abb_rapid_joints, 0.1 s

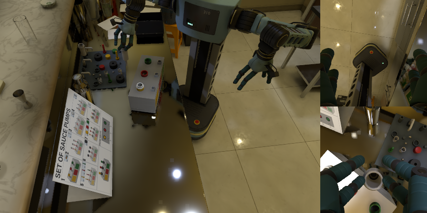R joints 121 58 -101 118 -96 95 -5, 483 -258 306, 40 -22 -89, -48 -88 0, 25, tips 19 -20 131, 19 20 131, -19 21 131, -19 -21 131. L joints 126 72 -100 98 -75 113 -15, 422 380 337, -1 0 -100, 73 -69 0, 112, tips 19 66 131, 19 -66 131, -19 -66 131, -19 66 131. Torso joints 687. Base. Camera 1162 379 1000, -52 -31 -80, -51 86 0
T_ROB_R: MoveAbsJ [121.3,58.4,-100.9,118.1,-95.7,94.9,-4.7], vmax, fine, tool0;
T_ROB_R: g_MoveTo 24.5;
T_ROB_R: Set_thumb [18.6,-20.4,131.0];
T_ROB_R: Set_index [18.6,20.3,131.2];
T_ROB_R: Set_middle [-18.6,21.5,131.2];
T_ROB_R: Set_ring [-18.6,-21.5,130.8];
T_ROB_L: MoveAbsJ [125.7,72.0,-99.5,98.5,-74.9,112.6,-14.9], vmax, fine, tool0;
T_ROB_L: g_MoveTo 111.7;
T_ROB_L: Set_thumb [18.6,66.1,131.0];
T_ROB_L: Set_index [18.6,-66.1,131.1];
T_ROB_L: Set_middle [-18.6,-66.1,131.1];
T_ROB_L: Set_ring [-18.6,66.1,131.0];
Set_torso [686.8];
Set_base [0.0,0.0,0.0];

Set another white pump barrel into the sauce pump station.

T_ROB_R: MoveAbsJ [120.5,48.4,-98.8,118.4,-92.4,94.6,2.5], vmax, fine, tool0;
T_ROB_R: g_MoveTo 24.7;
T_ROB_R: Set_thumb [18.6,-20.7,131.4];
T_ROB_R: Set_middle [-18.6,16.7,130.2];
T_ROB_R: Set_ring [-18.6,-16.4,129.9];
T_ROB_L: MoveAbsJ [125.6,72.1,-99.6,98.6,-74.9,112.4,-14.9], vmax, fine, tool0;
Set_torso [687.7];
Set_base [0.0,-0.2,0.0];
